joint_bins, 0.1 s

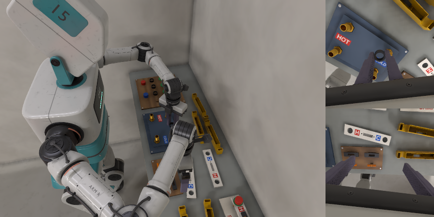R joints 91 51 -87 111 -88 93 -119, 427 -217 167, 0 0 -100, 0 -100 0, 128. L joints 76 29 -84 101 -102 92 -60, 435 94 82, -1 0 -100, 75 -66 -1, 27. Torso joints 388. Base. Camera 325 -643 991, 6 68 -73, 99 -10 -2

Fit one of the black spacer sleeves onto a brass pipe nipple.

128 128 128 128 128 128 128 255 127 122 127 123 127 127 128 3 128 128 128 128
